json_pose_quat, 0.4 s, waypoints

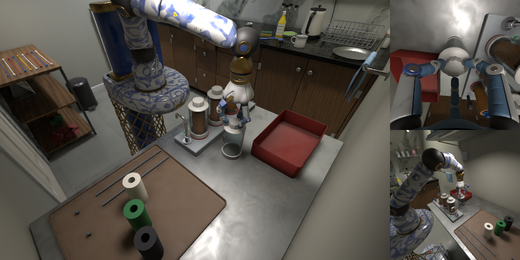R 558 -2 167, 0 1 -100, -92 40 0, 43, tips 0 -29 145, 25 14 146, -27 15 146. Base. Camera 818 -453 582, -53 52 -67, 73 69 -4
{"arm": {"position": [0.558, -0.002, 0.167], "rotation": [0.003, -0.550, 0.835, 0.003], "gripper": 0.043, "thumb": [0.000, -0.029, 0.145], "index": [0.025, 0.014, 0.146], "middle": [-0.027, 0.015, 0.146]}, "base": [0.000, 0.000, 0.000]}

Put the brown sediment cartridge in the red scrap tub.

{"arm": {"position": [0.532, 0.031, 0.212], "rotation": [0.003, -0.562, 0.827, 0.002], "gripper": 0.066, "thumb": [0.000, -0.040, 0.147], "index": [0.036, 0.021, 0.146], "middle": [-0.036, 0.021, 0.146]}}
